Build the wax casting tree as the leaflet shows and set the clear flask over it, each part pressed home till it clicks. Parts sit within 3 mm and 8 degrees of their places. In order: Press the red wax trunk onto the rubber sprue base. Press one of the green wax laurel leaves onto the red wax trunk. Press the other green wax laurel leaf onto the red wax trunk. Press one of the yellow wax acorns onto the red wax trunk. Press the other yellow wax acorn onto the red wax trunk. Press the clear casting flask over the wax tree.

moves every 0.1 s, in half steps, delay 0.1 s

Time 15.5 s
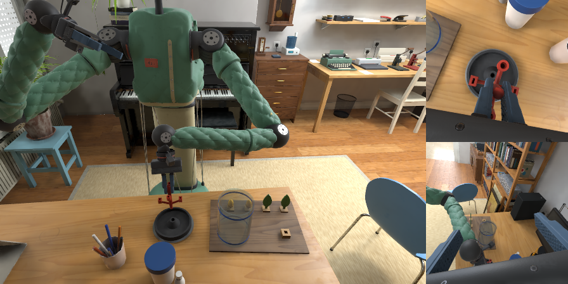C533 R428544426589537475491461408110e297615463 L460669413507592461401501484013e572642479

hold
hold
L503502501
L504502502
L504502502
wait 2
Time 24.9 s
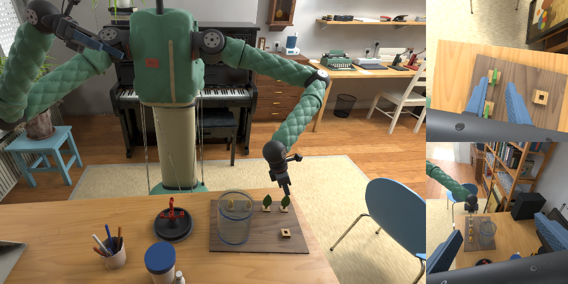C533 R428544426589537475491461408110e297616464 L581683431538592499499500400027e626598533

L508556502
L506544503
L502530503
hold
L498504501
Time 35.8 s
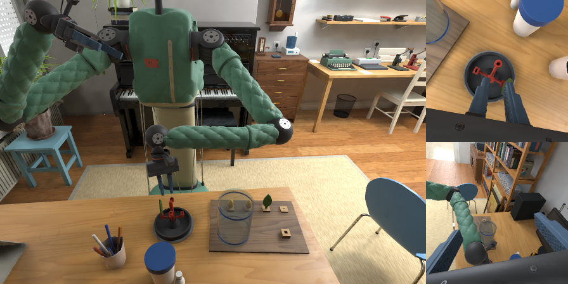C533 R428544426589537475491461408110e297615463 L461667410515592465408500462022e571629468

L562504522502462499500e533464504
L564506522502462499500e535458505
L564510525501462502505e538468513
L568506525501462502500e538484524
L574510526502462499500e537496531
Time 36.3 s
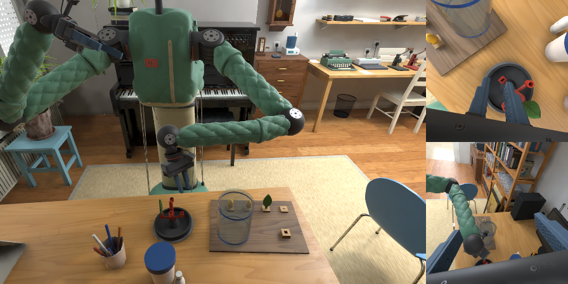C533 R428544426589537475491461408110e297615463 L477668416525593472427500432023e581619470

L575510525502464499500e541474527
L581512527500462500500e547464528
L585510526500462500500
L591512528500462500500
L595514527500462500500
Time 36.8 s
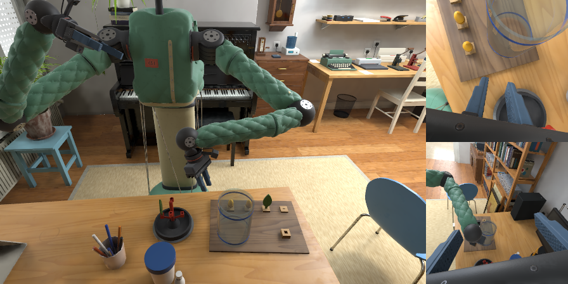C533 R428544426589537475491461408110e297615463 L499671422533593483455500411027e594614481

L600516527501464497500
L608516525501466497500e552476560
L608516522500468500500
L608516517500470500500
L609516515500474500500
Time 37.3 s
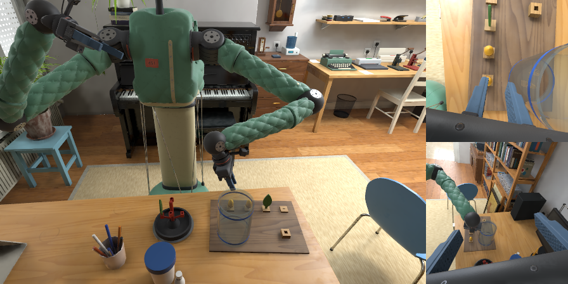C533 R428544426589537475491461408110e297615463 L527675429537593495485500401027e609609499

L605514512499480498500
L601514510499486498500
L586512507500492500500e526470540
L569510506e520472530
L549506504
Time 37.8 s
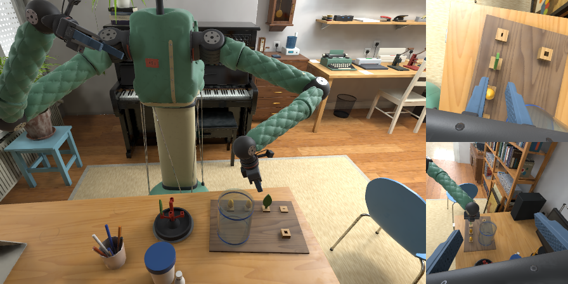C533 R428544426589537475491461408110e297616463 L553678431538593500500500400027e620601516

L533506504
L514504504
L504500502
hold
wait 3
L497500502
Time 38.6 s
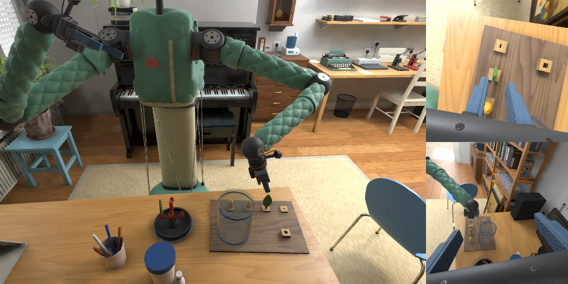C533 R428544426589537475491461408110e297616464 L559679431538593500500500400027e623598520

L494500501
hold
hold
hold
L506512503
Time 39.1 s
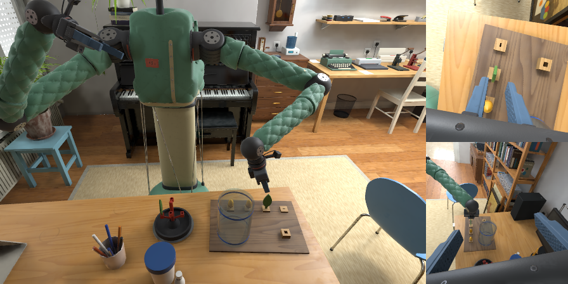C533 R428544426589537475491461408110e297616464 L559679431538593500500500400027e623598520

L513526502
L517546501499500498500
L517560501
L514566504
L508556502
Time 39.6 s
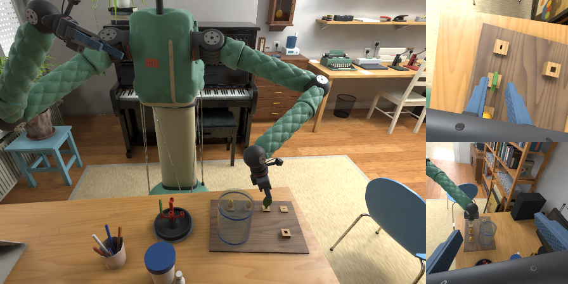C533 R428544426589537475491461408110e297616464 L563690431538592500500500400027e622601521

L504544502
L501528502
L501514502
hold
hold
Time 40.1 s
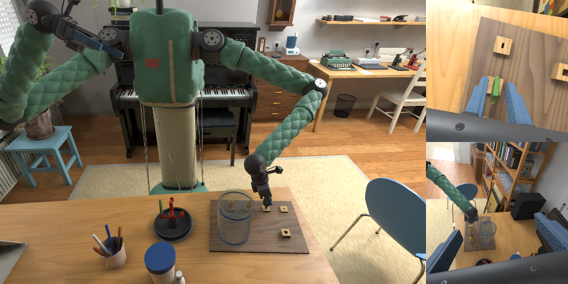C533 R428544426589537475491461408110e297616464 L564699431538592500500500400027e621604521

L498500504500500500473
hold
L498500501
hold
hold
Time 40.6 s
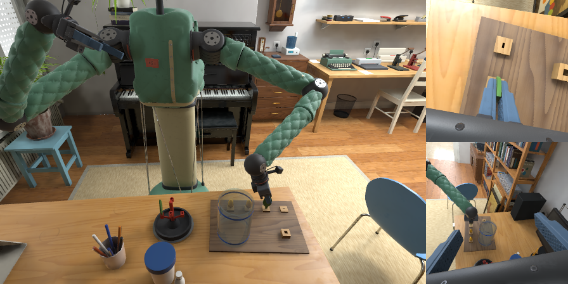C533 R428544426589537475491461408110e297616464 L564699431538592500500500400005e621604521

hold
L498486501
L498474501499502498500
L497468502499506498500
L492468502500512500500e504482495
L485466502500520500500
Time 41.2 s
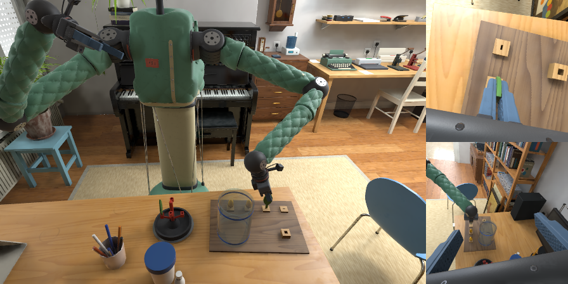C533 R428544426589537475491461408110e297616464 L564694431539592499497500400005e622603521

L475464501500526500500
L463462501500532500500
L456462500500536500500
L451464499500536500500
L444464496500536500500
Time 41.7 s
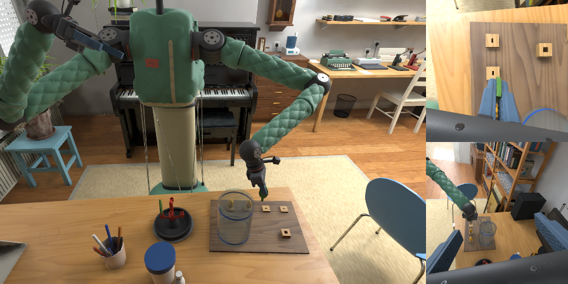C533 R428544426589537475491461408110e297616464 L557685431537592490472500404005e623598522

L443466494500536500500
L442466492500536500500
L438464490500538500500
L436464489500536500500
L433466489498536501500e484498461
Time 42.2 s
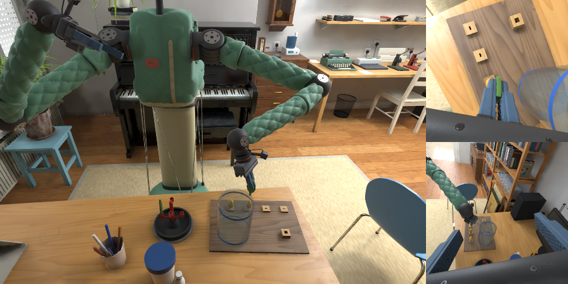C533 R428544426589537475491461408110e297616463 L542675429531592478442500419005e622599517

L430466488498536501500
L429466486500536500500
L425468487500536500500
L420466487500536500500
L415466485500536500500
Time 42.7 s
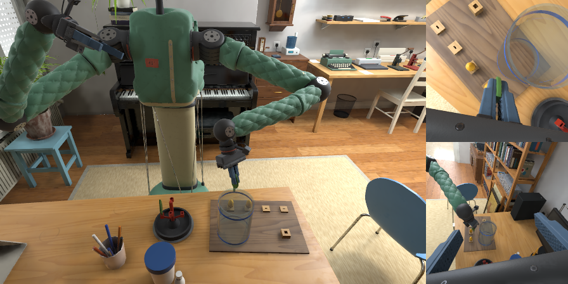C533 R428544426589537475491461408110e297615464 L523666425522592469418500443005e618599508

L411466483500536500500e464506435
L404468483500538500500e458506429
L401474482500536500500e452510426
L395478481498532501500e443518424
L394484479498528501500e438518423
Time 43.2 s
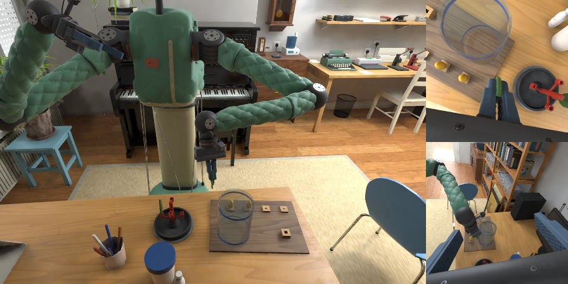C533 R428544426589537475491461408110e297615463 L499657420511592463404500474005e608602492

L401494482500522500500e435518425
L414504484500514500500e437520433
L433508489e446520448
L453508491e459514462
L469508495
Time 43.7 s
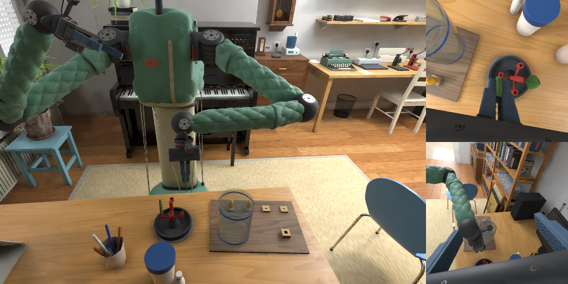C533 R428544426589537475491461408110e297615463 L475656415504592462400500490005e593607475

L487506501
L495502503
hold
hold
hold
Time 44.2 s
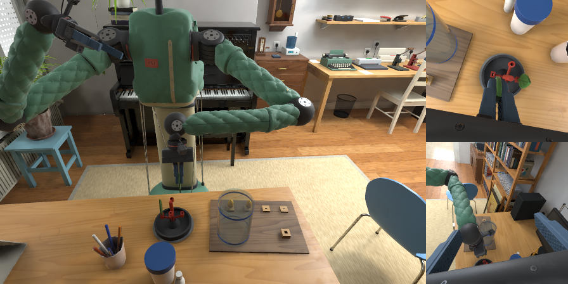C533 R428544426589537475491461408110e297615463 L471657414504592462401500490005e589608472

hold
L504502502
hold
hold
L501500502
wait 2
L500514500
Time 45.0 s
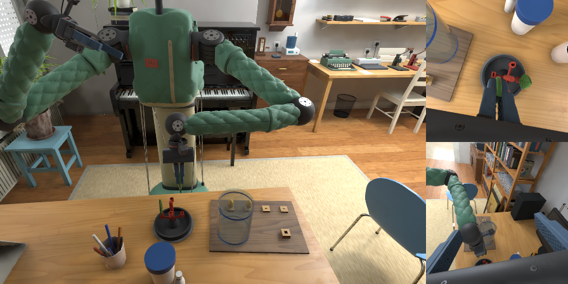C533 R428544426589537475491461408110e297615463 L471657414504592462401500490005e589608472

L501530495
L501550490
L501564486
L501570486
L502568487e489522502
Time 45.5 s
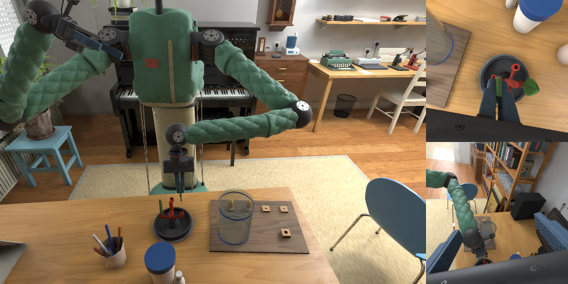C533 R428544426589537475491461408110e297615463 L471669411504592462401500490005e588612473

L502554492
L501540495
L502528499
L501522502
L499516503
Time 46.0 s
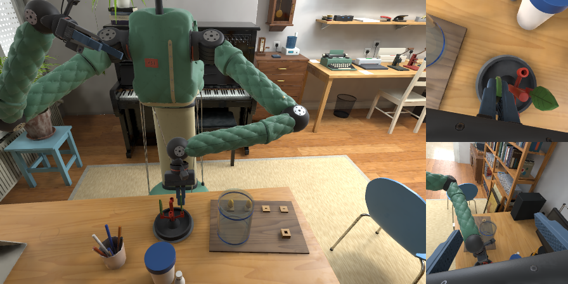C533 R428544426589537475491461408110e297615463 L472680409504592462401500490005e587617474

L499514503
hold
L501504502
hold
hold
L501508502
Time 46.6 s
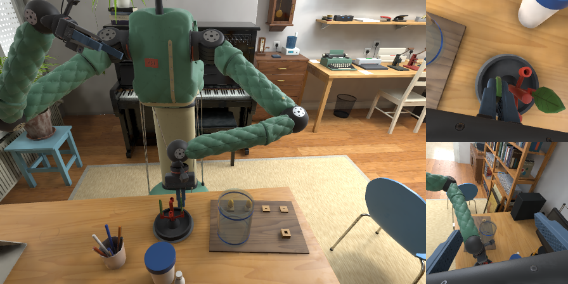C533 R428544426589537475491461408110e297615464 L472683409504592462401500490005e587619475

L499516503
L499518503
L501518502
L501520502
hold
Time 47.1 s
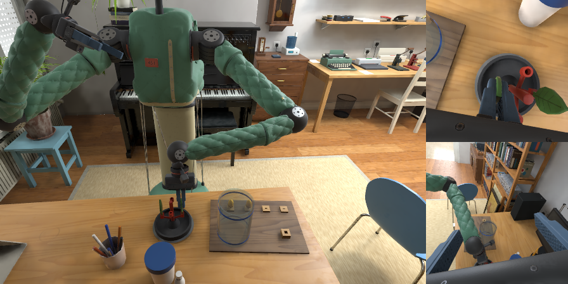C533 R428544427589537475491461408110e297615464 L472684409504592462401500490005e586620475

L501514502
L501508502
L501506502
hold
hold
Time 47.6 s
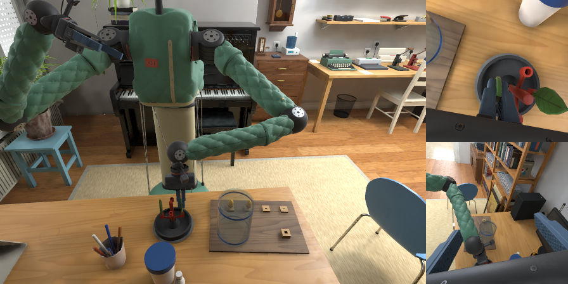C533 R428544426589537475491461408110e297616464 L472684409504592462401500490005e586620475

L501502502
L501498502
hold
hold
hold
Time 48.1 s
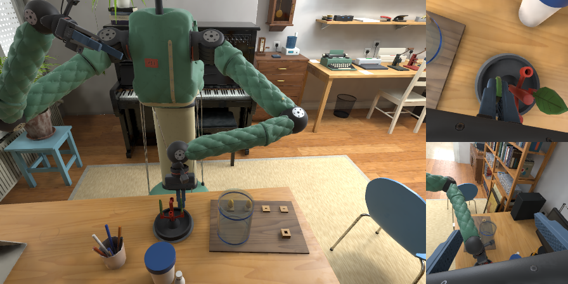C533 R428544426589537475491461408110e297615463 L472684409504592462401500490005e586620475

L501500502500502500517
L501502502
hold
hold
hold
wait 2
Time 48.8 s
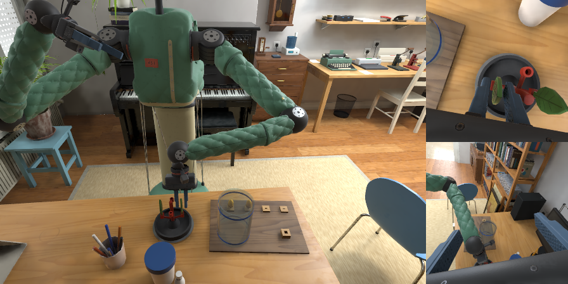C533 R428544426589537475491461408110e297615463 L472684409504593462400500491022e586620475

L499486503
L499468503e500482488
L499448503e500472484
L501438502500498500500e504472486
L511446507500494500500e506478494
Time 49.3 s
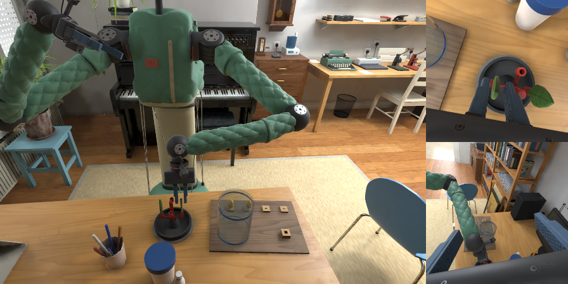C533 R428544426589537475491461408110e297615463 L472676409504592462400500491022e587616474

L523458512500488500500e513482502
L548480525500480500500e527488521
L571498537500474500524e541492541
L589518547500472500500e553494557
L593534552500472500500e555496565
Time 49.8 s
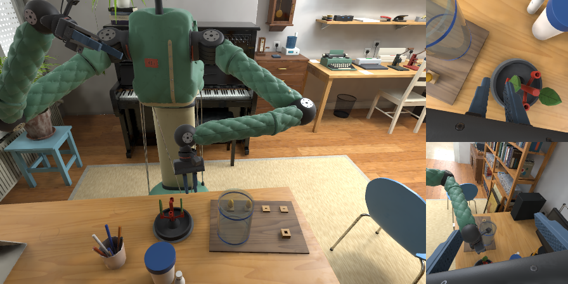C533 R428544426589537475491461408110e297615463 L484669415509592463403500474032e594612479

L594544553500476500500
L591548551502480499500
L590552549502482499500
L583550546500486500500
L571544542500492500500e539480558
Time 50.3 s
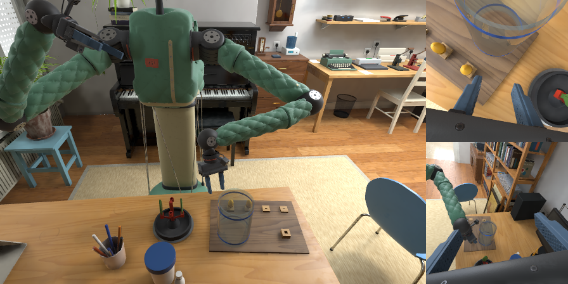C533 R428544426589537475491461408110e297615463 L508681428516593466410500456046e609611500

L555534535500496500500
L540526525
L526516517
L512508509
hold
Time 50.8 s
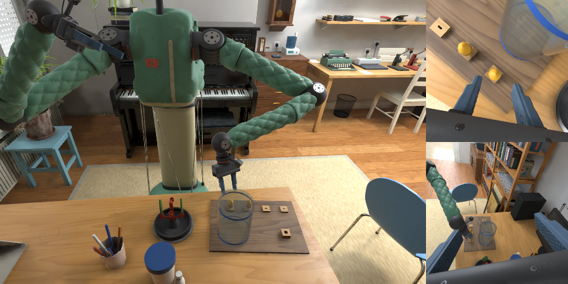C533 R428544426589537475491461408110e297615464 L521688435517593467412499453046e617606513

hold
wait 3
L497500502
hold
L497500502
hold
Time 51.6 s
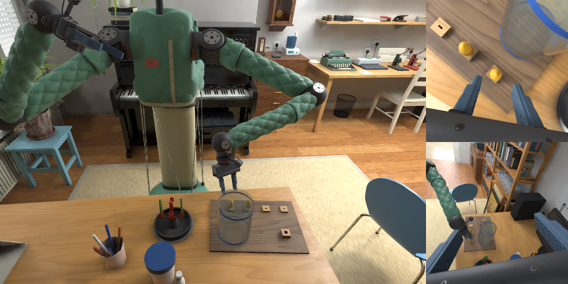C533 R428544426589537475491461408110e297615463 L520688435517593467412499453046e617606513

hold
L501512497
L505526492
L507544489
L508556486501498497500
L506560490
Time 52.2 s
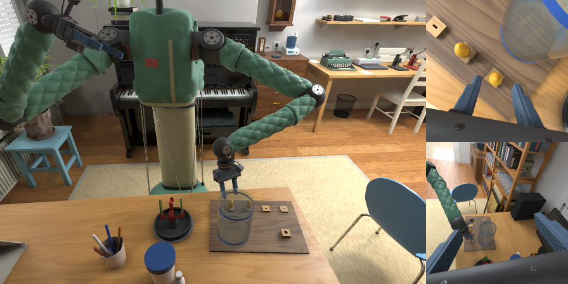C533 R428544426589537475491461408110e297615463 L522695433517593467412500453046e617608513

L503552494e487518487
L502540496e490510487
L501526497
hold
L498504501
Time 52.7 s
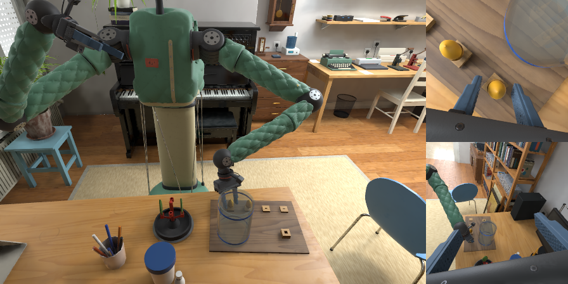C533 R428544426589537475491461408110e297615464 L523706431518593467412501452046e614613511

hold
L497500502500500500460
L498500504500500500460
L499500503500500500460
L498500501500500500462
hold
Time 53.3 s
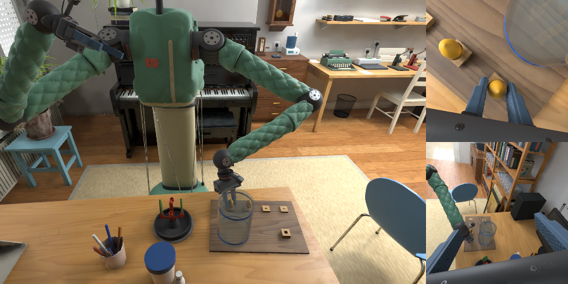C533 R428544426589537475491461408110e297615464 L523706431518593468412501452026e614613511

hold
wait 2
L498488501
L498470501498502501500
L492448498498504501500
L483432494500508500500
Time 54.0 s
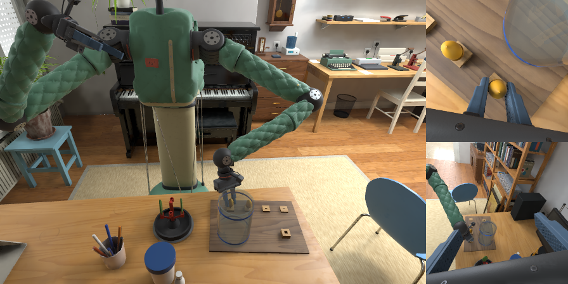C533 R428544426589537475491461408110e297615464 L523703431518593467412500453025e615612511

L462424487502512499500
L446422479500516500500e484484454
L435422473499518498500
L432422471499518498500
L427428471500518500500
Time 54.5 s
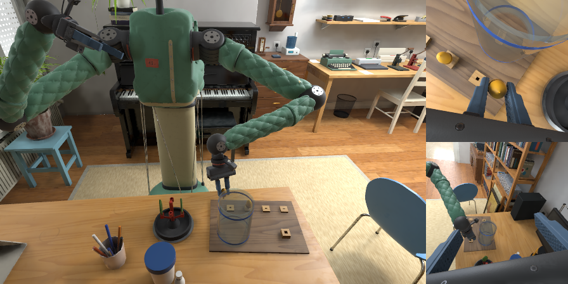C533 R428544426589537475491461408110e297616464 L512683426514593465407500464025e613608504

L424434470500518500500
L421442468502518499500e452496424
L415448467500518500500e446496420
L409456463500518500500e438502418
L406470463500516500500e432508420
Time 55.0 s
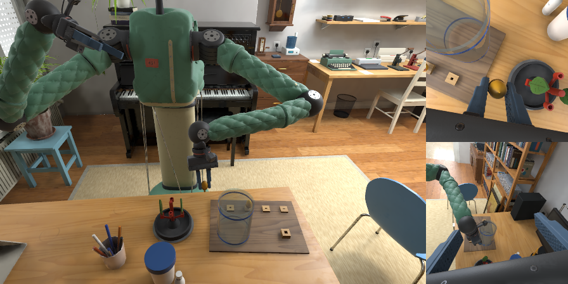C533 R428544426589537475491461408110e297615463 L492666417508593464402501480025e603607487

L406486463500514500500
L412500466498512501500
L425508472
L441510479
L459510485
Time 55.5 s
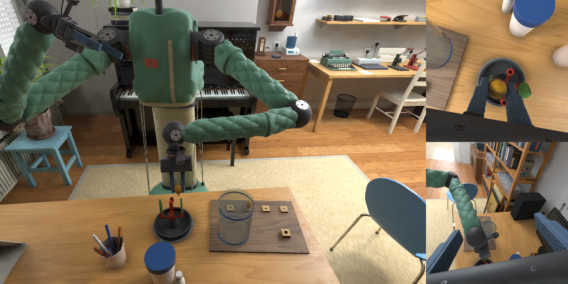C533 R428544426589537475491461408110e297615463 L468663407504593463400501491025e585611469

L473508490500502500500
L488506495
hold
hold
L502500503
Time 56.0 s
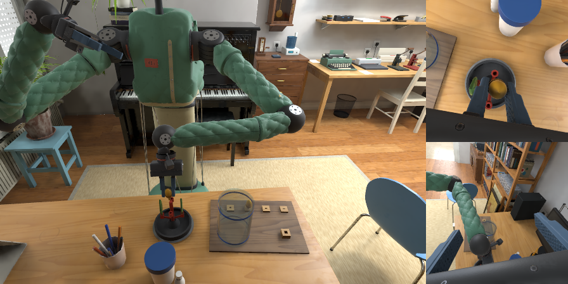C533 R428544426589537475491461408110e297615463 L462665405504593463400501492025e579613465

hold
hold
hold
L504502502
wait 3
L502510496
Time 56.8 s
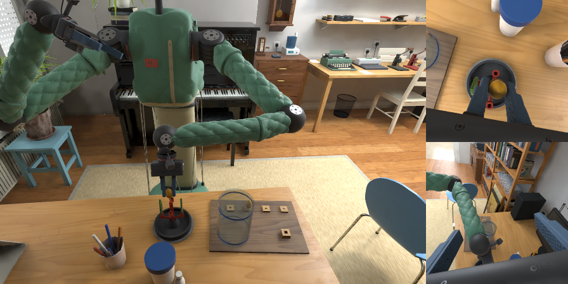C533 R428544426589537475491461408110e297615464 L462665405504593463400501492025e579613465

L503522489e491500493
L501534483
L502540480
L501538486500498500500
L502532492
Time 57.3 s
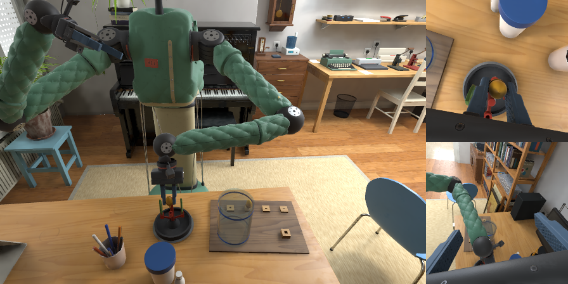C533 R428544426589537475491461408110e297615463 L462672401504593463400501492025e578615465

L502522499
L503516501
L501514502
L501514502
L501510502
